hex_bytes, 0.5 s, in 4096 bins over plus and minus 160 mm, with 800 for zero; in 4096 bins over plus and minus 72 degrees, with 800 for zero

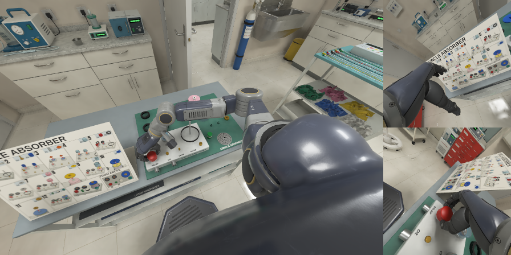R -179 543 238, 1 100 1, -88 1 -48, 34, tips 14 23 124, 23 72 125, 6 72 125, -10 40 60, -21 40 55. L -463 321 -12, 0 100 0, 50 0 -86, 96, tips 15 12 123, 21 -106 124, 4 -106 125, -13 -107 122, -28 -104 102. Base. Head -30 54. Camera 631, 0 81 59, 100 0 0

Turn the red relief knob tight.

7FF809804804811D33CBA8008008008008008008008008007FB8107E27F68157D5800800800800800800000800800800800800800800800800800800800800800800800800800800800
